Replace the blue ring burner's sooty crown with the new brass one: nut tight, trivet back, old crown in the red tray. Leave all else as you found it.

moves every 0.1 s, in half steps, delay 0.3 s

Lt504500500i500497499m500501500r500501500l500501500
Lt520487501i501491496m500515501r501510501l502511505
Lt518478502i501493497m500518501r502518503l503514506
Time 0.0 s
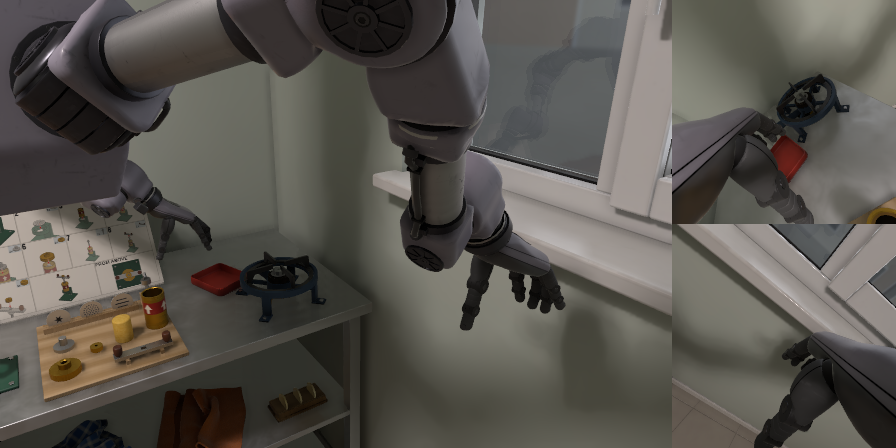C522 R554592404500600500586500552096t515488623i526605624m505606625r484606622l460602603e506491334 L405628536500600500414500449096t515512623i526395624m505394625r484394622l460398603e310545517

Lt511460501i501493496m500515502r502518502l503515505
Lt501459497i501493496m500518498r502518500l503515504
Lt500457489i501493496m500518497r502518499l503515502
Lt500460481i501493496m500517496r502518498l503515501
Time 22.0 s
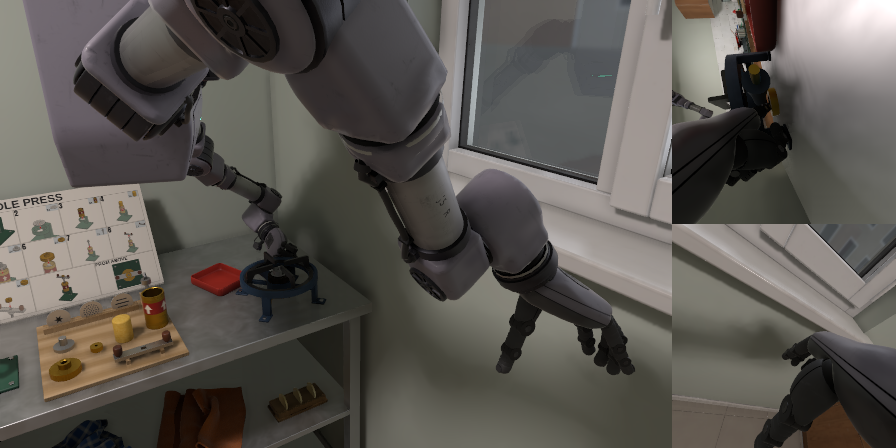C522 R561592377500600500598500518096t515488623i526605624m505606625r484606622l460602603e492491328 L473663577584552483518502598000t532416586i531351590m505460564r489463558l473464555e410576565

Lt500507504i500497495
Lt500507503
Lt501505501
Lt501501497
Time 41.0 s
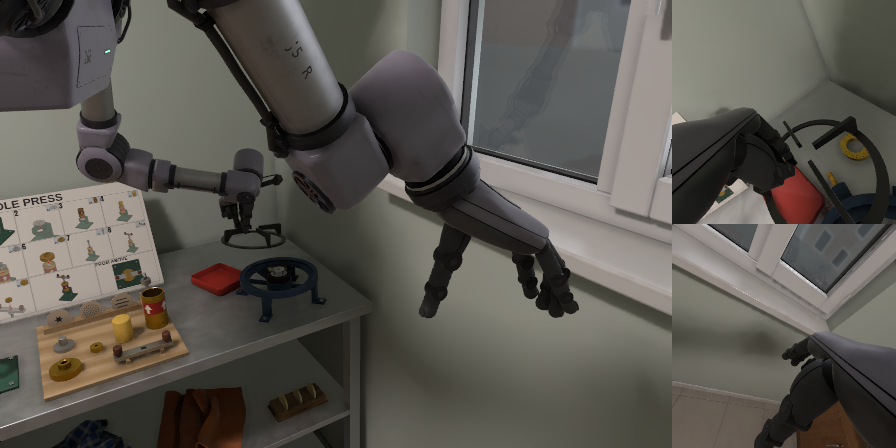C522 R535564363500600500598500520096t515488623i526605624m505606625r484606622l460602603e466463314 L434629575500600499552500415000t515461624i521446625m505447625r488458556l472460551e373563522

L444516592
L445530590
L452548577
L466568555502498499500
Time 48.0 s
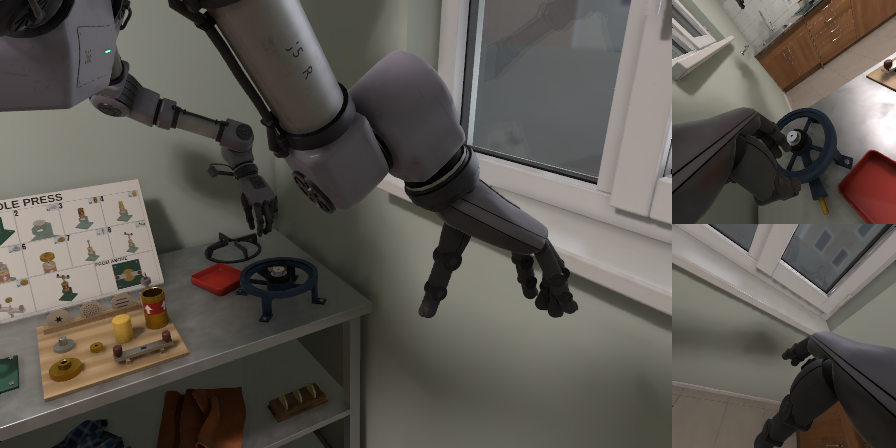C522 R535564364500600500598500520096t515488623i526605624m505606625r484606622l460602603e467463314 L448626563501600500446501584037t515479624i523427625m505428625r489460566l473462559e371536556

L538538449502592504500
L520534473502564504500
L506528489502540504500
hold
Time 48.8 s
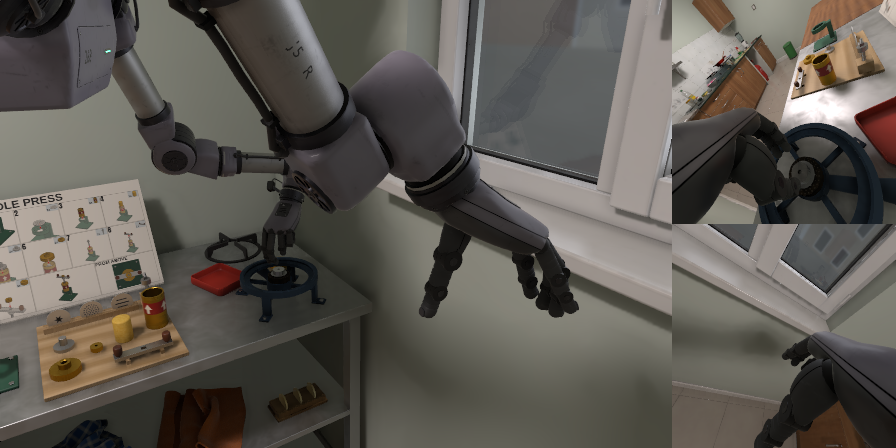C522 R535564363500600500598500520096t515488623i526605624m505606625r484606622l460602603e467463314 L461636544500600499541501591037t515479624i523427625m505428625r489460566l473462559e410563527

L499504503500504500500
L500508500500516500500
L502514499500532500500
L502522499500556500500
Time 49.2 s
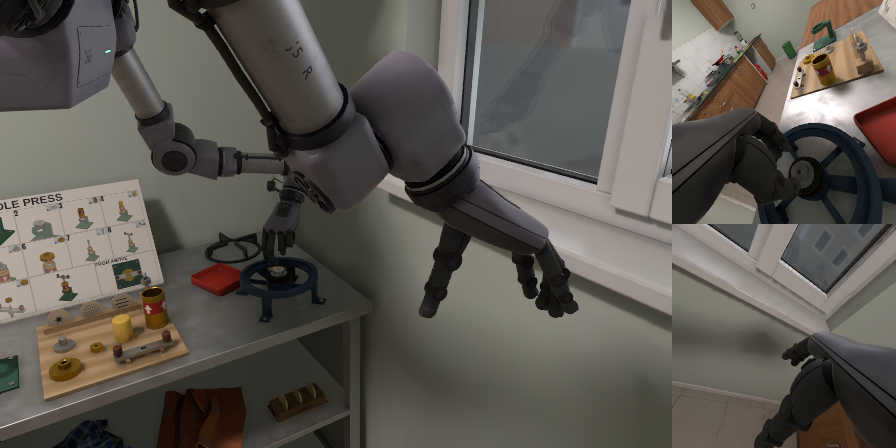C522 R535564363500600500598500520096t515488623i526605624m505606625r484606622l460602603e466463314 L461636544500600500542500591037t515479624i523427625m505428625r489460566l473462559e410563527

L500526500501568502500
L500528500501560502500
L500526500501542502500
L499522503
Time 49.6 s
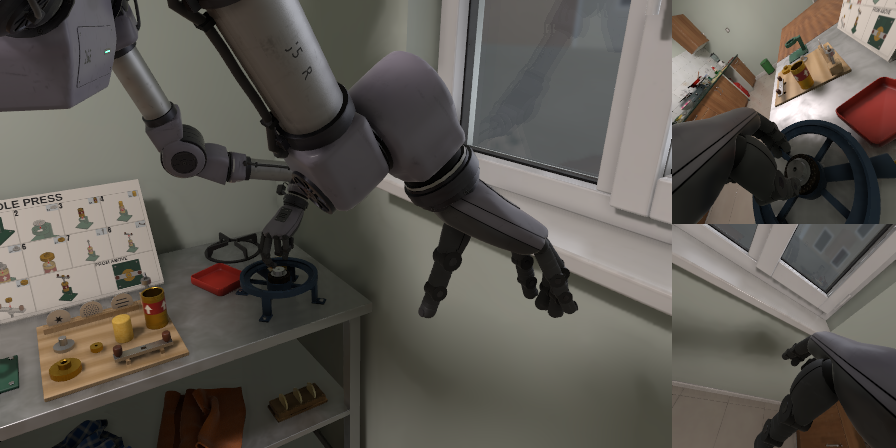C522 R535564364500600500598500520096t515488623i526605624m505606625r484606622l460602603e466463314 L461640545501600499566500575037t515479624i523427625m505428625r489460566l473462559e416563522

L500518500502506499500
hold
hold
hold
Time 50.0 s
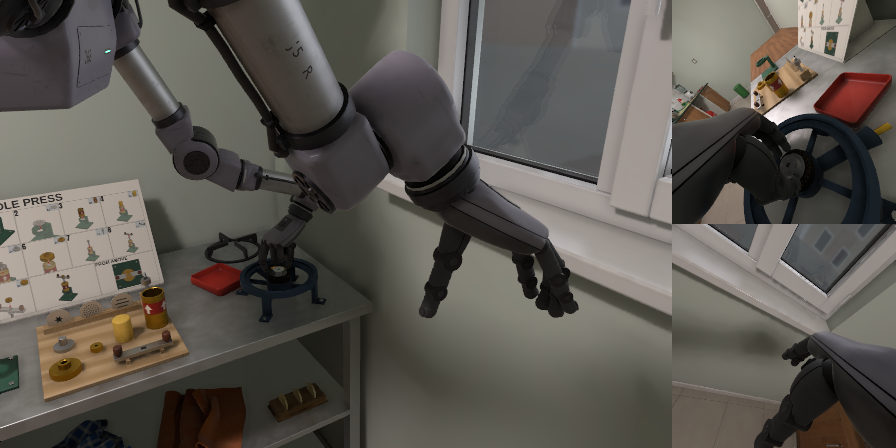C522 R535564363500600500598500520096t515488623i526605624m505606625r484606622l460602603e467463314 L461645545500600499583501556037t515479624i523427625m505428625r489460566l473462559e424563516

Lt500497500i500503500m500503500
L500502500500498500500t500494500i499506500m500506500
Lt500491500i499509500m500509500
Lt500495500i500502500m500501500
Lt500493498i500502499m500504498r500500499
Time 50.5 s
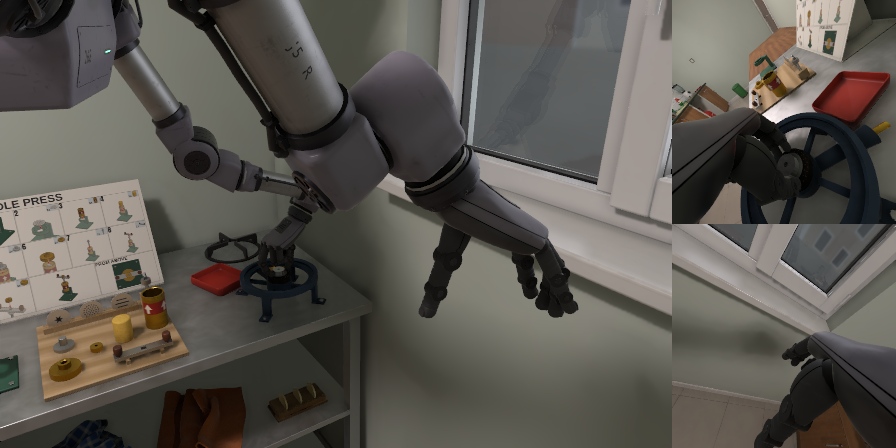C522 R535564363500600500598500520096t515488623i526605624m505606625r484606622l460602603e466463314 L461646545500600500583500556036t515479624i523428625m505428625r489460566l473462559e425563516

L500500500500496500500t501481494i499507497m500509496r500500497l500500498
L500500500500482500500t502476491i499511496m500513494
L500500500500468500500t502482494i499508498m500511496r500500497l500500497
L500498500500458500500t502480494i499510498m500513496r500500497
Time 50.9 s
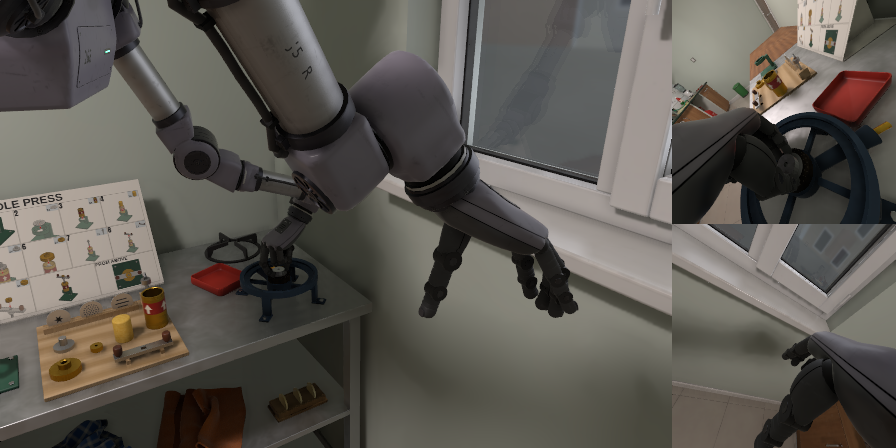C522 R535564363500600500598500520096t515488623i526605624m505606625r484606622l460602603e466463314 L461646545500600500582500557026t515473625i522433625m505431626r489460566l473462559e425563516

L500500500500452500500l500500498
L500500500500430500500i499510497r500500497l500500498
L499500498502404499500t503479493i499510497m500514495l500500498
L500500500502388499500t503475492i499512496m500515494r500499497l500499498
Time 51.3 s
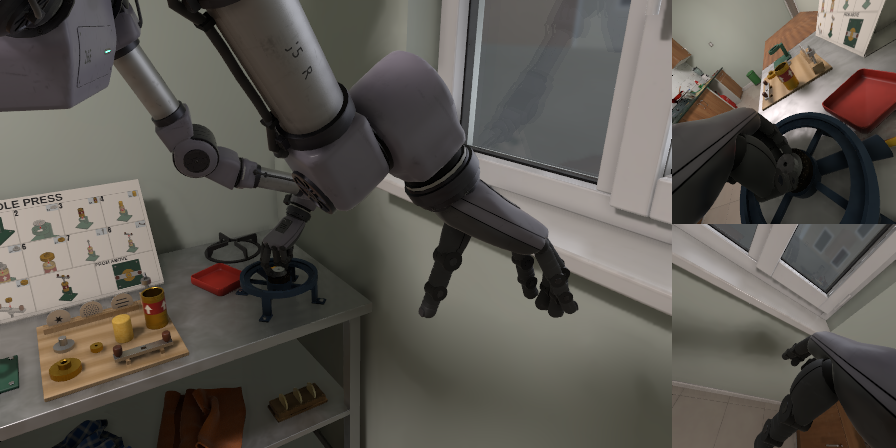C522 R535564363500600500598500520096t515488623i526605624m505606625r484606622l460602603e466463314 L461646545500600500569500572025t515472624i522434625m505431626r489460562l473462556e423562519

L500502500501384497500t503473490i499513495m500516493l500499498
L500502500501388497500t503471489i499514495m500517493r500499498l500499498
L500502500501386497500r500499498l500499498
L500502500502384499500r500499499
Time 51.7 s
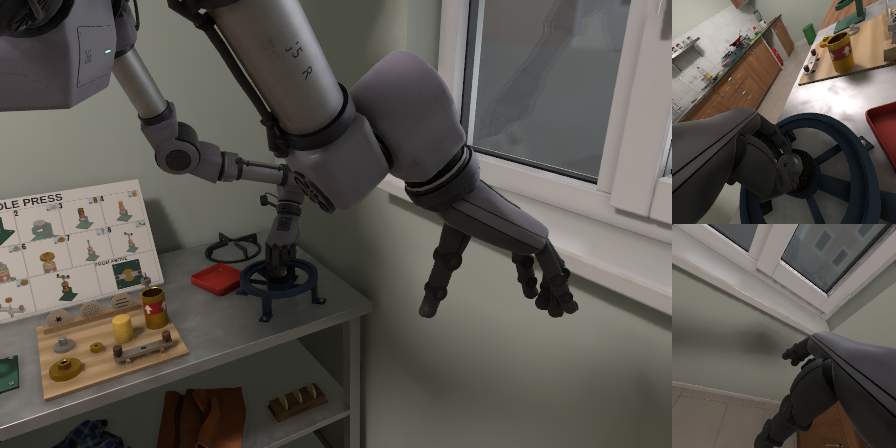C522 R535564363500600500598500520096t515488623i526605624m505606625r484606622l460602603e466463314 L461646544499600500513500599024t515472624i522434625m505432626r488459558l473462554e409562528

L500502500502386499500
L500502500502388499500
L500502500502392499500
L500502500503394501500
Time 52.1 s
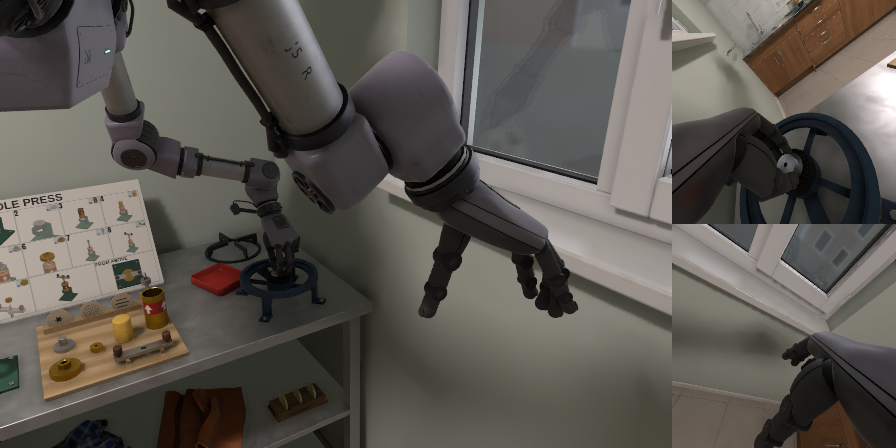C522 R535564363500600500598500520096t515488623i526605624m505606625r484606622l460602603e466463314 L461646544499600500437500577024t515472624i522435625m505432626r488458556l472460551e385561532

L500502500503402501500
L500500500503404501500
L500500500503408501500
L500502500503408501500
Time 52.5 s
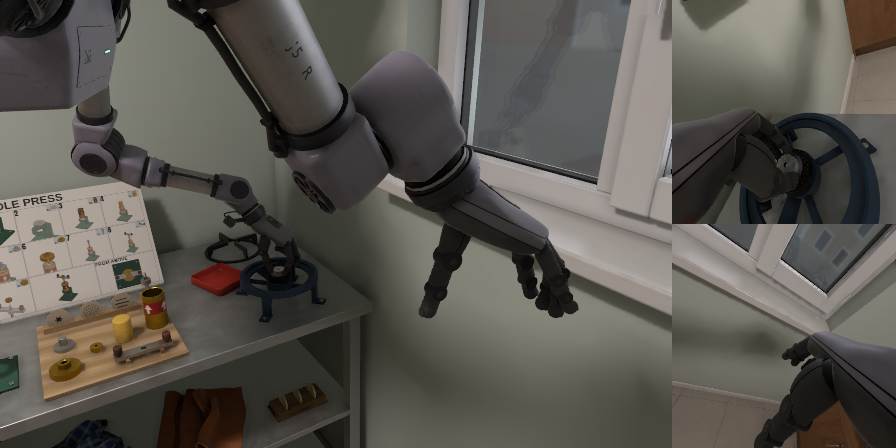C522 R535564363500600500598500520096t515488623i526605624m505606625r484606622l460602603e466463314 L461646544500600499401500510024t515472624i522435625m505432626r488458556l472460551e370563520

L501502502504400503500
L501502502502394504500
L501502502502388504500
L501500502501386502500
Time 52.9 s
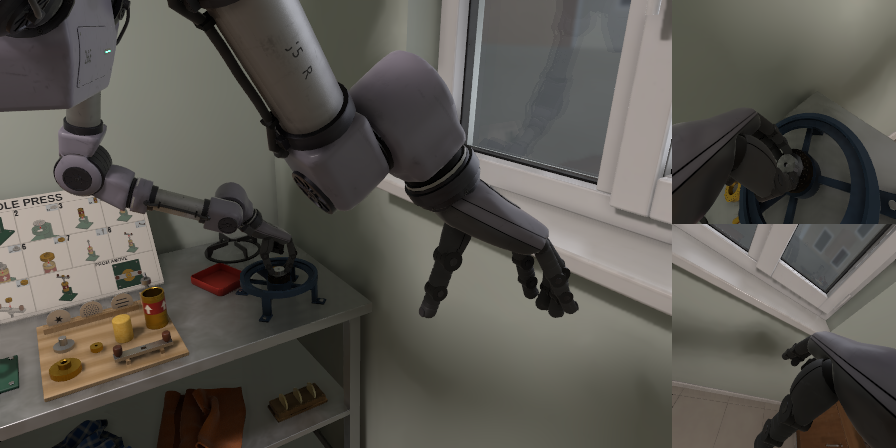C522 R535564363500600500598500520096t515488623i526605624m505606625r484606622l460602603e466463314 L461646544501600499416500445024t515472624i522434625m505432626r488458556l472460551e370568503

L501500502501384502500
L501500502501388502500
L500500500500388504500
L500500500499386503500
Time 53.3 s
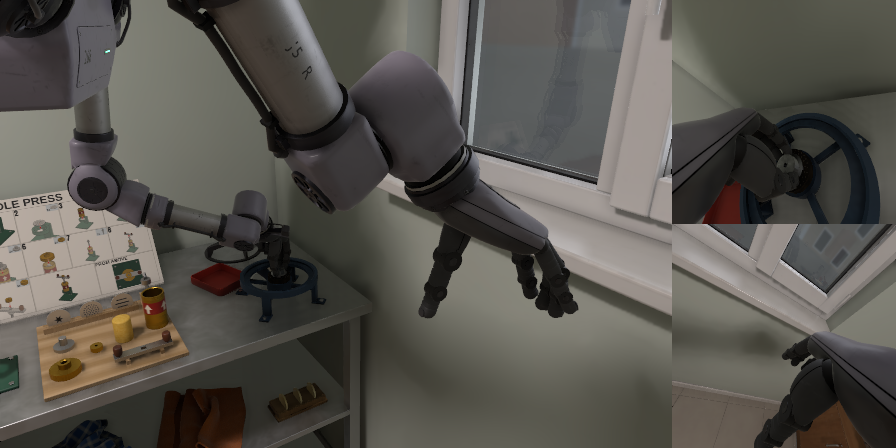C522 R535564363500600500598500520096t515488623i526605624m505606625r484606622l460602603e466463314 L462646544501600499481500402024t515472624i522435625m505432626r488458556l472460551e384571492

L500500500499386503500
L500500500498390501500
L500500500498406501500
L500500500498426501500t506471489r500499500
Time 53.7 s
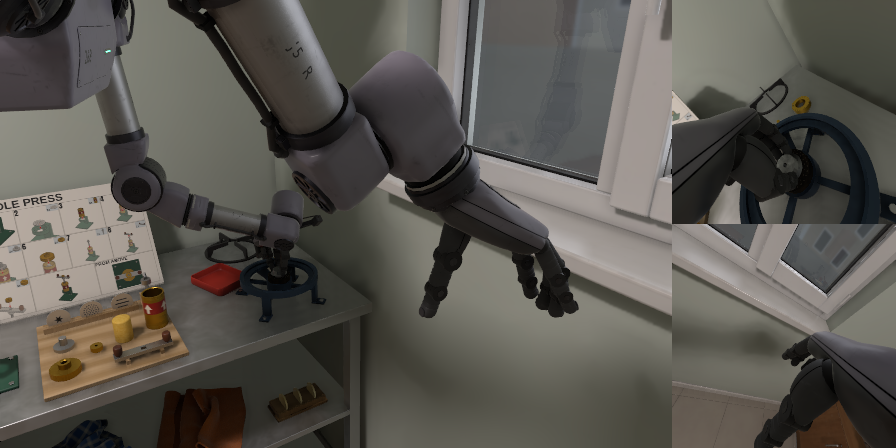C522 R535564364500600500598500520096t515488623i526605624m505606625r484606622l460602603e466463314 L461646545501600500559500419024t514472624i522435625m505432626r488458556l472460551e404572493

L500500500498456501500
L500500500498484501500
hold
Lt504474491i499512497m500515494l500499499
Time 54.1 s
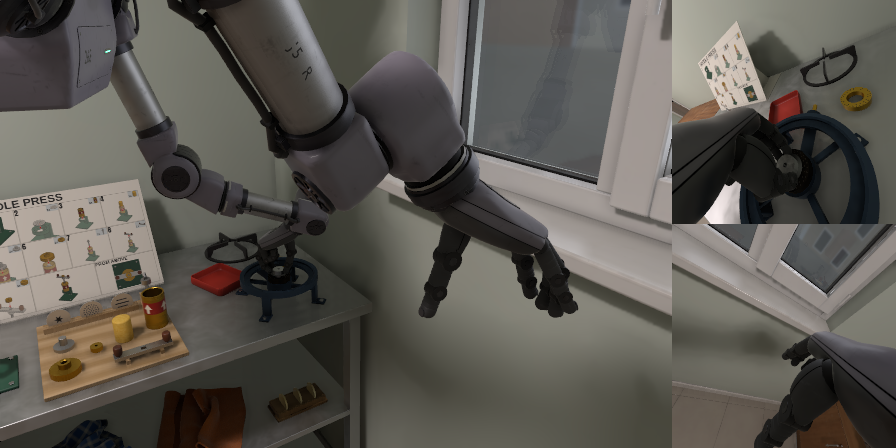C522 R535564364500600500598500520096t515488623i526605624m505606625r484606622l460602603e466463314 L461646545500600501597500474024t514472624i522435625m505432626r488457556l472460551e419568502

Lt502483495i499507498m500510496
Lt501494499i500503499m500504499l500501500
L500500500499504498500t500501500i500500499m500499500l500501501
L500498500500522500500i500499500
L500496500500546500500t500501500i500499500m500499500
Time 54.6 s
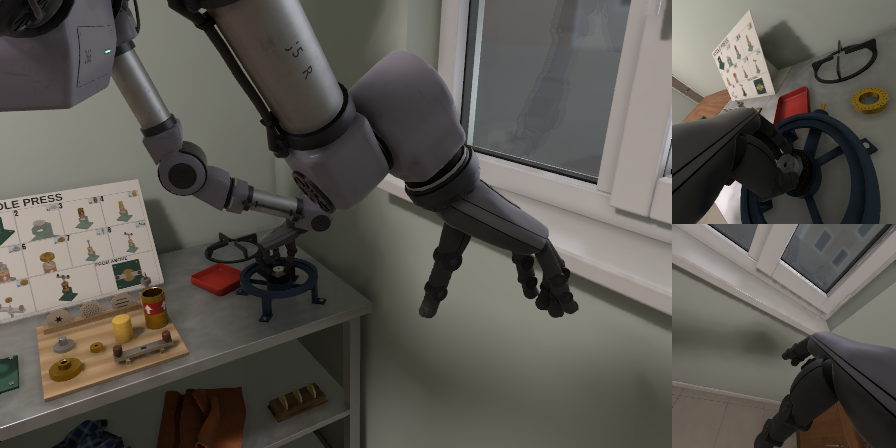C522 R535564363500600500598500520096t515488623i526605624m505606625r484606622l460602603e466463314 L461645545500600500598500481024t516472624i522434625m505432626r488457556l472459550e421567503

L499498498500580500500i500499500m500499500
L501500497499606498500t500503500i500497500m500497500
L498502496500620500500t500506500i500495501m500496500r500501503l500501502
L499500498502622499500t500505500m500498500r500502506l500501504
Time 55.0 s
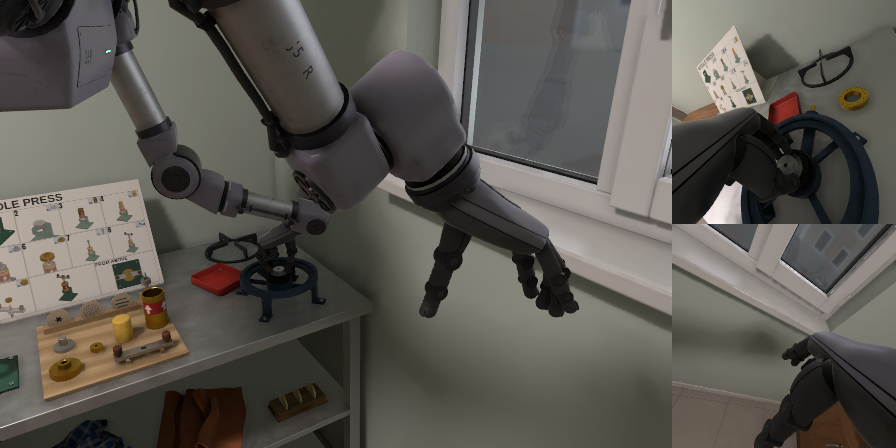C522 R535564364500600500598500520096t515488623i526605624m505606625r484606622l460602603e467463314 L461645545500600500591500460028t516474624i522433625m505431626r488457556l472460551e418568501

L499500498502624499500t500502500r500503507l500502505
L499500498501622497500i500499500r500502506l500501505
L499500498501622497500r500501504l500501504
L497500499501624497500
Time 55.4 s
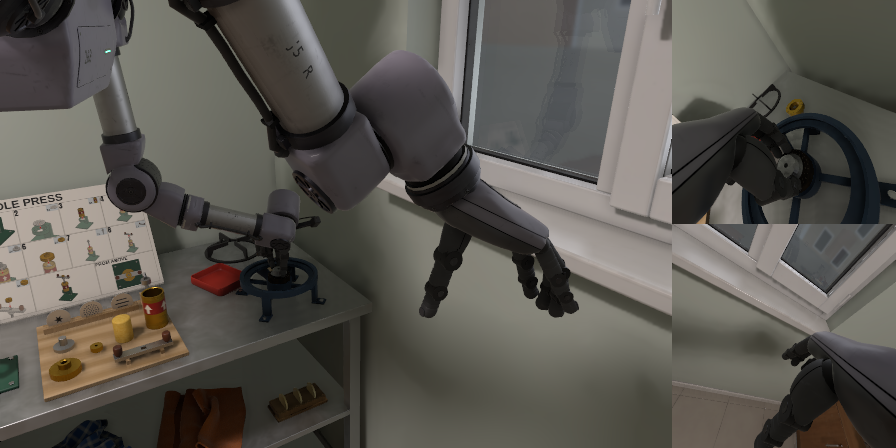C522 R535564363500600500598500520096t515488623i526605624m505606625r484606622l460602603e467463314 L461645544499600499530500404037t516479624i523429626m505427626r488458560l473461554e400572492

L499498498499616498500
L500498500499610498500r500500501
L500498500498604496500
L498498501498600496500
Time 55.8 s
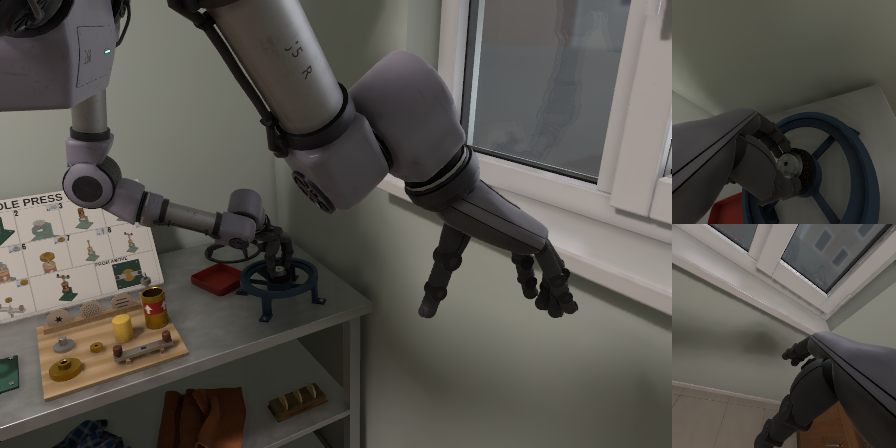C522 R535564363500600500598500520096t515488623i526605624m505606625r484606622l460602603e466463314 L461645544499600500446499416036t516479624i523428626m505428626r489460565l473463559e378570494

L498498501499596498500
L500498500499596498500
L500498500497598499500
L501498502496602500500
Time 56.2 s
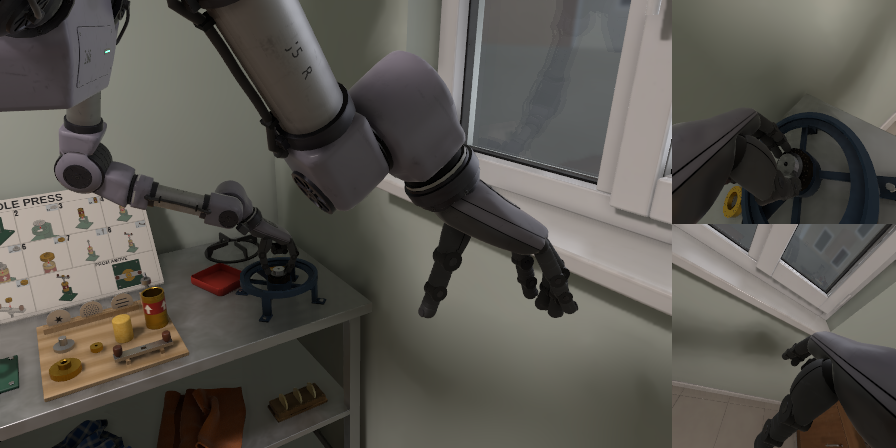C522 R535564363500600500598500520096t515488623i526605624m505606625r484606622l460602603e466463314 L461645544499600501404500474036t516479624i523428626m505428626r489460566l473463559e369566507

L501498502496610502500
L501496502498616501500
L502496499497620499500
L502498499496624502500
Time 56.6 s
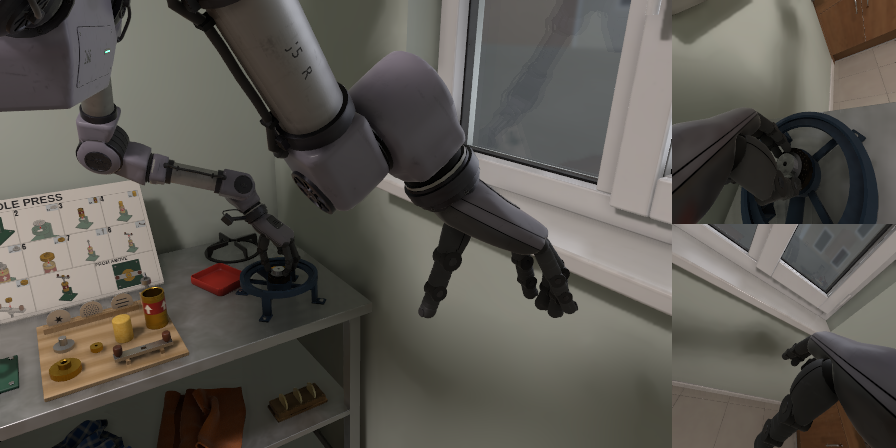C522 R535564363500600500598500520096t515488623i526605624m505606625r484606622l460602603e466463314 L461645544500600501410499544036t516479624i523428626m505428626r489460566l473463559e372561525

L503498501496624502500
L502498499497624504500
L500498500499624503500
L502500499500614504500
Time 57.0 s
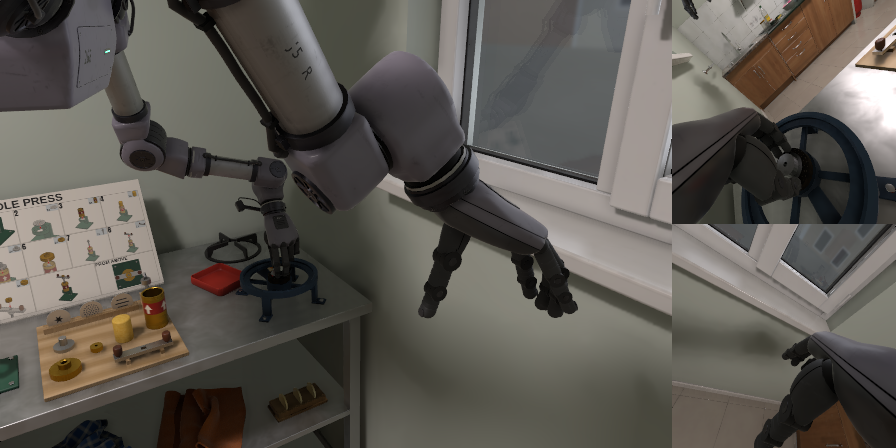C522 R535564364500600500598500520096t515488623i526605624m505606625r484606622l460602603e467463314 L461645544501600501475499597036t516479624i523428626m505428626r489460566l473463559e392562531

L502500499500594504500
L501500497500564504500
L499500498501532502500
L500500500
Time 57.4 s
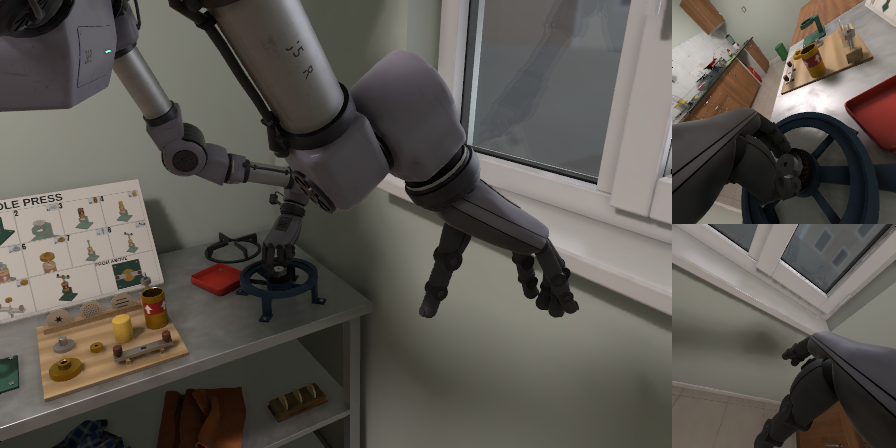C522 R535564363500600500598500520096t515488623i526605624m505606625r484606622l460602603e467463314 L461645545501600500554499584036t516479624i523428626m505428626r489460566l473463559e416563524

hold
hold
hold
Lt499498500i500503500m500503500
